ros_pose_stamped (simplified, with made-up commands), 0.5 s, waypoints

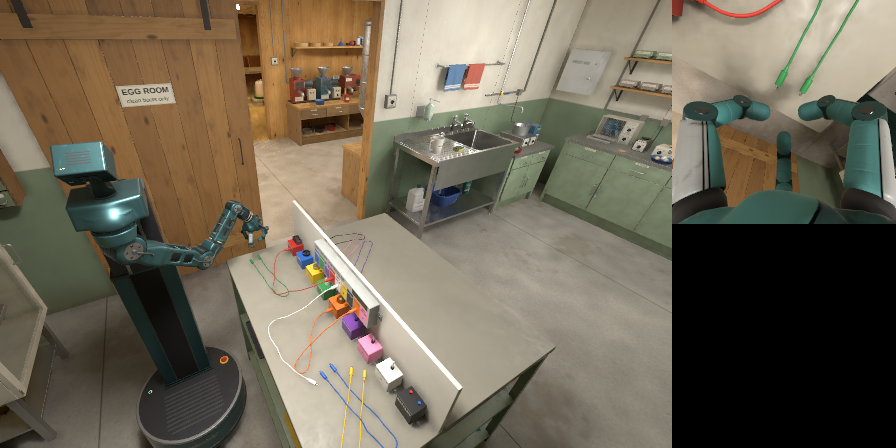R -155 484 962, 0 -1 -100, 5 -100 1, 36, tips 0 -26 136, 23 13 136, -22 13 136. Base. Camera 1138 195 1943, -71 43 -56, 50 87 3
pose: {position: {x: -0.1553, y: 0.4843, z: 0.9615}, orientation: {x: 1.000, y: 0.023, z: 0.000, w: 0.003}}
gripper: {position: 0.0357}
thumb: {thumb_x: 0.0000, thumb_y: -0.0261, thumb_z: 0.1363}
index: {index_x: 0.0230, index_y: 0.0133, index_z: 0.1362}
middle: {middle_x: -0.0223, middle_y: 0.0129, middle_z: 0.1361}
base: {forward: 0.0000, left: 0.0000, turn_left: 0.000}

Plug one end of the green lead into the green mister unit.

pose: {position: {x: -0.1404, y: 0.4918, z: 0.8564}, orientation: {x: 0.999, y: 0.040, z: 0.000, w: 0.000}}
gripper: {position: 0.0362}
thumb: {thumb_x: 0.0000, thumb_y: -0.0268, thumb_z: 0.1361}
index: {index_x: 0.0229, index_y: 0.0132, index_z: 0.1371}
middle: {middle_x: -0.0223, middle_y: 0.0134, middle_z: 0.1363}
base: {forward: -0.0001, left: 0.0000, turn_left: 0.000}
